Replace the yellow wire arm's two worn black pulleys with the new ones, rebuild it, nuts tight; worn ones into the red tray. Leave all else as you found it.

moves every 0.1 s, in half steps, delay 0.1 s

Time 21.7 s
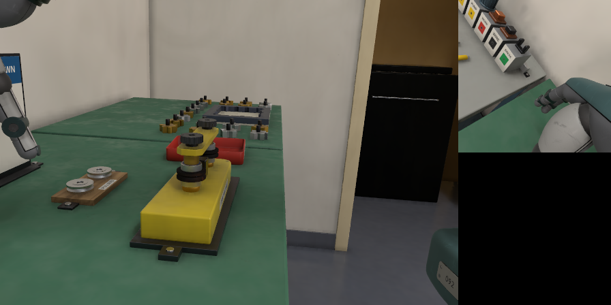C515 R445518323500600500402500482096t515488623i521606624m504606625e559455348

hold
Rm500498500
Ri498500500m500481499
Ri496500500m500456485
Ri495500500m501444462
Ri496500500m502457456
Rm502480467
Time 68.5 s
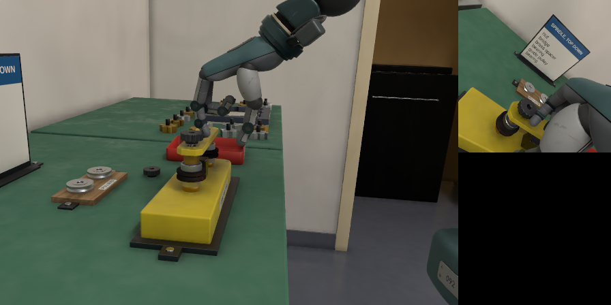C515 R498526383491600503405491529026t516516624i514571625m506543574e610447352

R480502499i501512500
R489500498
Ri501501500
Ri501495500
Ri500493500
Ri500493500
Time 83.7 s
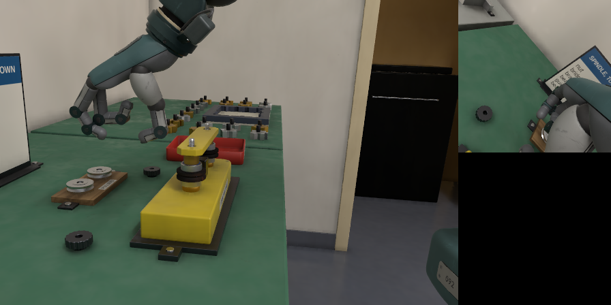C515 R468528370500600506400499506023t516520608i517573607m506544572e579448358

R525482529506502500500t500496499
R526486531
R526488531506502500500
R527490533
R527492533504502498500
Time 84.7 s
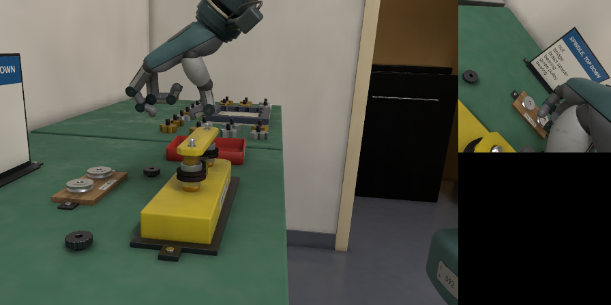C515 R482524386501599514400500510029t516517607i516577607m506544574e591446357

R528510532504504498500
R525514532504504498500
R525518529504504498500
R520524525
R517530520503502500500
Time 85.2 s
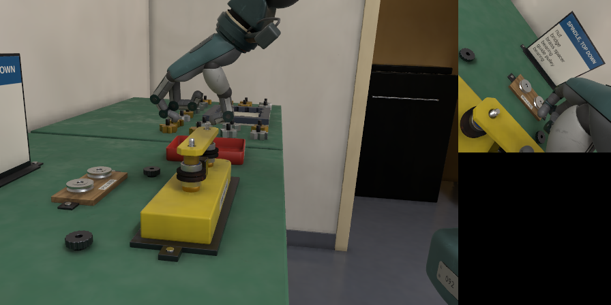C515 R489527394502599517401500513029t516517607i516577607m506544574e595446357

R510532513
R503532505
R502520501
hold
hold
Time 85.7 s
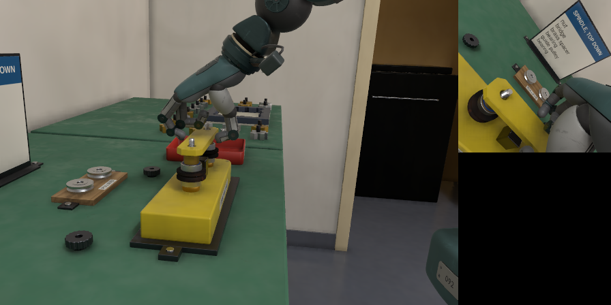C515 R490534396503598518401500514029t516517607i516577607m506544574e593446357

R499500502
Rt501505500i501495501
R500500500
hold
Rt500503500i500495500
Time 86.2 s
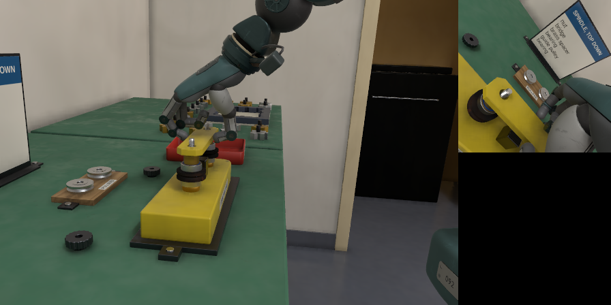C515 R490534396503598518401500514023t516521607i517573608m506544574e593446357

Rt500502500i500495500
Ri500499500
Rt500498500i500498499
Rt500503498i501494497m500500498
Rt501507498i502490496m500500497
Rt501509497i502489495m500500497
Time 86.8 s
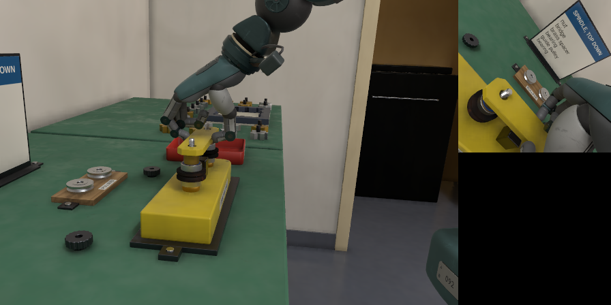C515 R490534396503598518401500514020t516522606i517570608m506544573e593446357

R503498500t501510498i502488496m500500497
R501488498m500500497
R501476498m500500497
R500468500m500500497
R497468500t500510496m500500497
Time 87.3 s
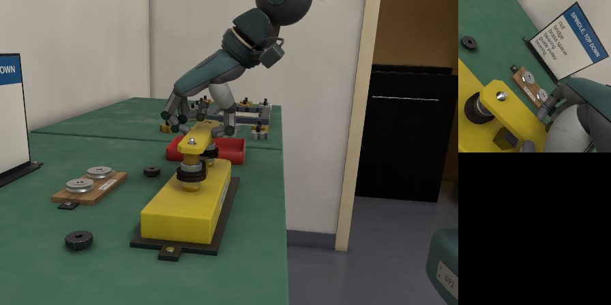C515 R490531396503598518401500514019t517523607i517569608m506544568e594446357

R484476497500498500500
R468486491500496500500m500500497
R444506486500492500500
R426526482500490500500
R419550481500490500500m500501498
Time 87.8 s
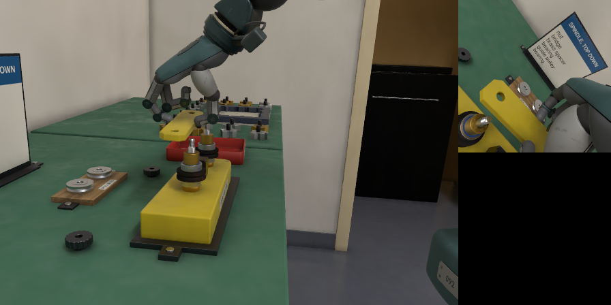C515 R482528394502598518400500510019t517523607i517569608m506544564e590446358

R420568479500490500500
R433584482500492503500
R449592485500494503500
R469584490
R484572494
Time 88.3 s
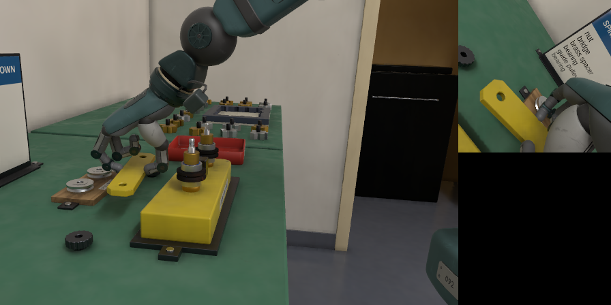C515 R464549390501598518400501503019t517523607i517569608m506545563e568451364

R494554495
R498536496
R501518498
hold
hold
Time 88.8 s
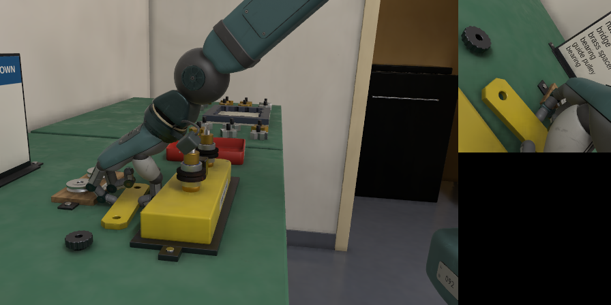C515 R463559390500598518400500502019t517523607i517569608m506545563e561455365

R500502500
Rt500508497i501491496
Rt500503499i500497499
Rt500499500i500501500
Rt500496500i500503500
Rt500494500i500505500
Rt497491502i499509499m500499505
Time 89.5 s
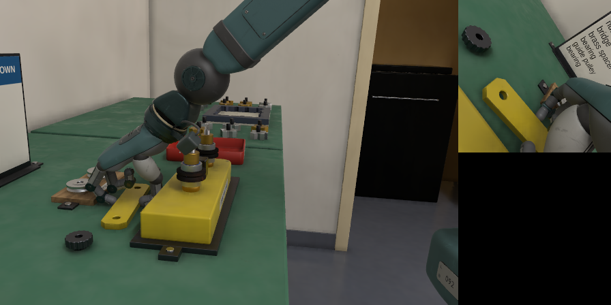C515 R463559390500598518400500502023t516521607i517571608m506545563e561455365

Rt498492501i499507499m500498507
Rt499494501i499503499m500499509
R500498500
R500484500m500501504
R501466498t501497500
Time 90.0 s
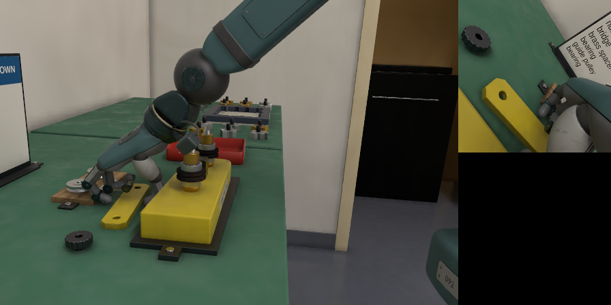C515 R463559390500598518400500502032t515514608i516578607m506543572e560455365

R503448500t501498500m500500502
R502438501
R502440501
R500450500t500502499
R498472499t500504499
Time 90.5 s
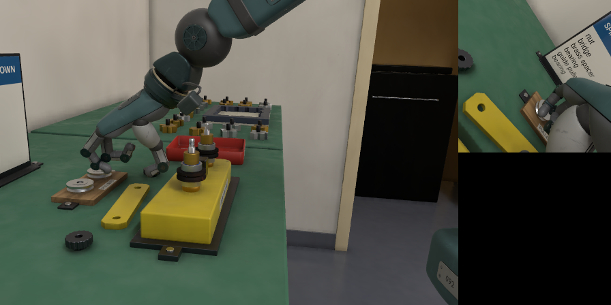C515 R463545390500598518400500502034t516512608i516578607m506543574e567452364

hold
hold
hold
Rt500500501i500501502m500500501
Rt502496508i500507511m499501512
Rt502487515i502517517m498514534
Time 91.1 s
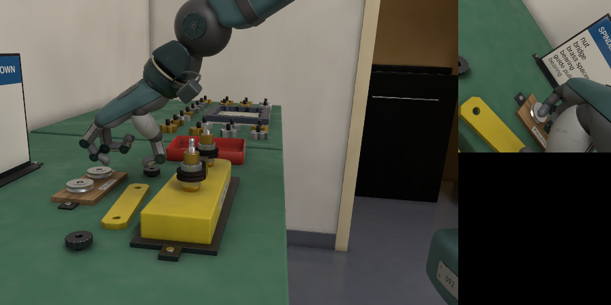C515 R463543390500598518400500502031t516516608i516579609m506543575e568451363

Rt499477515i505523514m499544547
Rt499477508i507518506m501558538
Rt499485502i506507501m502549518
Rt499493499i504503499m502528502
hold
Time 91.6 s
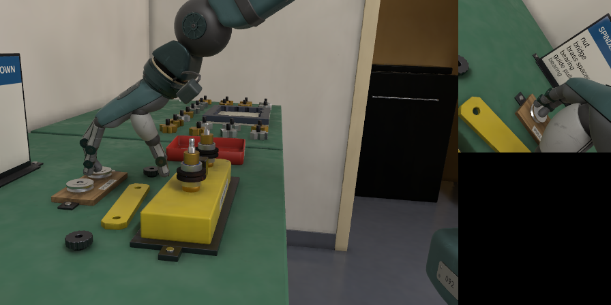C515 R463543390500598518400500502096t516490623i523604625m506600626e568451363

hold
Rt500499500m500501500
Ri500501500
R502494501t500514501i500486501m500489500
R502478501t500516501i500483501m500487500
R503464500t500515501i500485501m500488500
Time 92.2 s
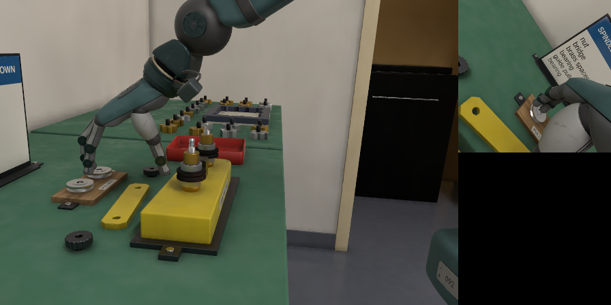C515 R463542390500598518400500503090t515495624i524598625m507601625e568451363

R507458498498502499500t500511500i500487500m500487500
R510458495497502500500t500506500i500494500m500488500
R512460495497504500500t500505500i500495500m500490500
R518462494497504500500t500504500i500498500
R524464494494506500500t500501500i500499500m500500501
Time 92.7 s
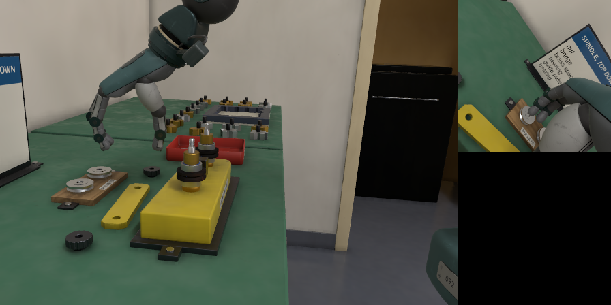C515 R465531389501599516400500505060t515509624i524583625m507583625e574449362

R528468492494508500500t500506500i500496500m500498500
R529472491494508500500t500501500i500499500m500499500
R532476490494508500500t500509500i500495500m500494499
R536482489493510499500t500499500i500501500m500499500
R537486487492510501500t500499500m500501500
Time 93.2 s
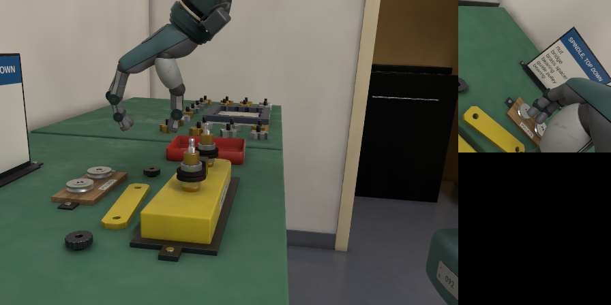C515 R473524386501599511401499512050t515515625i524579625m506579625e583447359

R539490486492510501500
R540494487492510501500
R542500488492510501500
R539506489492510501500
R536510489493510499500
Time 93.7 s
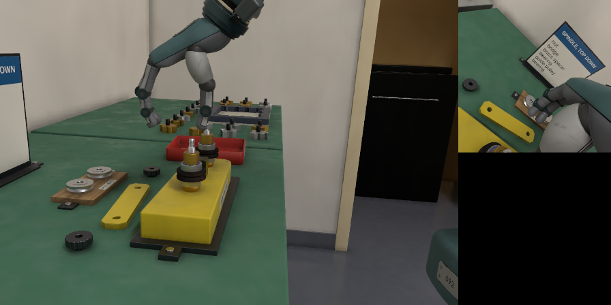C515 R484523382500600503402499521054t515512624i524581625m507582625e594446357

R528518492494508500500
R515530495497504500500
R504542498
R498552499
R500554500
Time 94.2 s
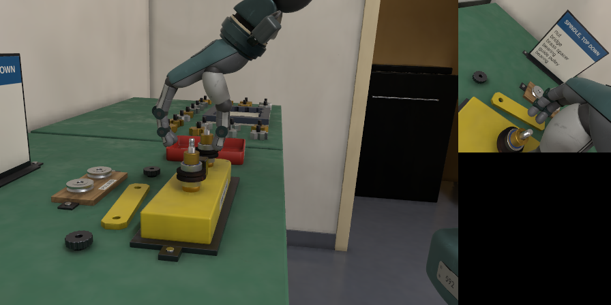C515 R489530381500600500403500526054t515512624i524581625m507582625e598446356

R500550500
R500540500
R500520500
hold
hold
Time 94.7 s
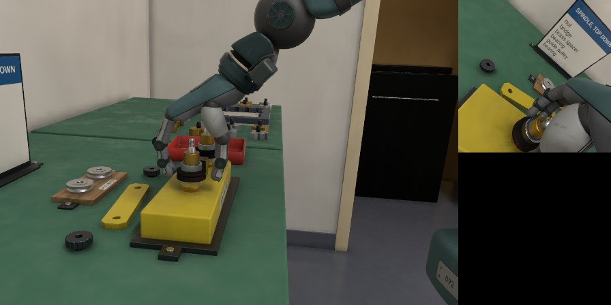C515 R489540381500600500403500526054t515512624i524581625m507582625e593446357

Rt500505500i500495500m500495500
hold
Rt500505500i500495500m500495500
Rt500504500i500495500m500495500
Rt500504500i500495500m500495500
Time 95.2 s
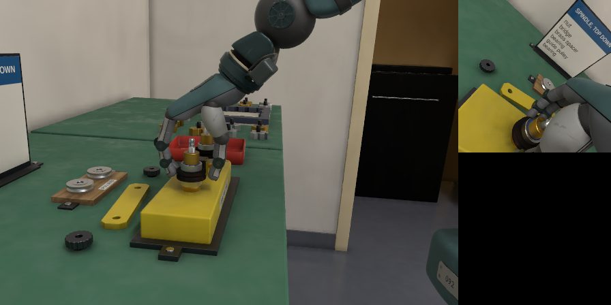C515 R489540381500600500403500526045t515517625i524576625m506576625e593446357

Rt500504500i500495500m500495500
Rt500504500i500501500m500501500
Rt500504500i500501500m500501500
Rt500505500
Rt500511498i499492499m500492498
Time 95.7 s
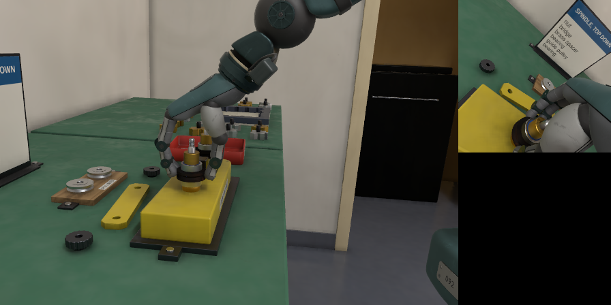C515 R489540381500600500403500526039t515522625i524575625m507575626e593446357

Rt502526491i498484496m499484495
Rt504537485i498478494m499479492
R500496500t504537485
R500482500t504538484i498479494m499479492
R500470500t504540483i497478494m499478492
R500460500t504541481i497477493m500477491
R500450500
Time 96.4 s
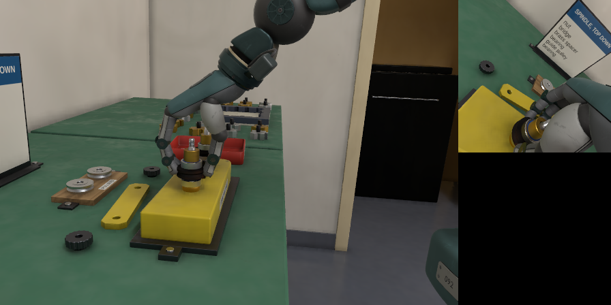C515 R489538381501600500403501526033t516524624i524572625m505572625e594446357

R500452500t504542481m500478491
R502456501
R502460501
R500474503
R499476504
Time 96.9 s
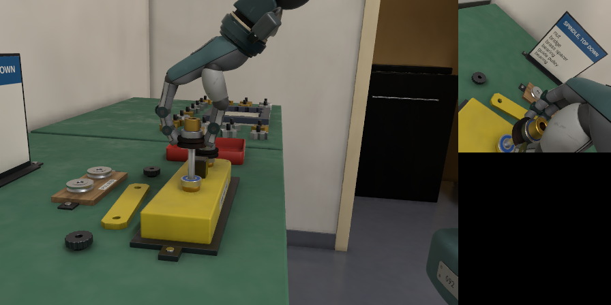C515 R489527381500600500403500526033t515524624i525571625m506573625e598446355

R498476517500504500500
R499480541500510500500
R496488566500516500500
R495494588500520500500
R495500604500522500500
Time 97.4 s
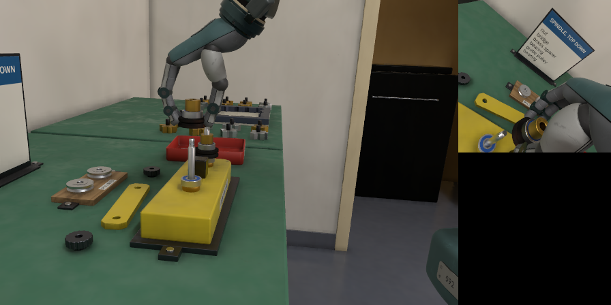C515 R488522389500600500405500532033t515524624i525571625m506573625e597446356

R496504612500524500500
R496508615500524500500
R498512616502522501500
R497516614503520500500
R497520614501518498500
